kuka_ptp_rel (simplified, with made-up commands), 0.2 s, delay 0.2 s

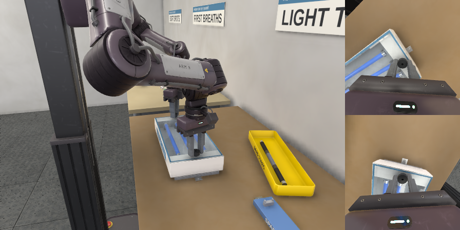R joints -1 41 -36 104 -69 -56 1, 291 -200 86, 0 0 -100, -95 -32 0, 26. L joints 25 40 -69 102 -68 -50 94, 292 131 86, 0 0 -100, 61 79 0, 26. Torso joints 944. Base. Camera 98 -844 483, 17 91 -38, 98 -20 -3

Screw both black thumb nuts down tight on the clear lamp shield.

R: PTP_REL {A1 -4.23, A2 -4.96, A3 6.94, A4 -0.21, A5 -0.88, A6 -4.03, A7 18.22}
R: GRIP(0.0)
L: PTP_REL {A1 3.87, A2 0.17, A3 -4.85, A4 0.15, A5 1.25, A6 1.90, A7 -22.02}
L: GRIP(0.0)
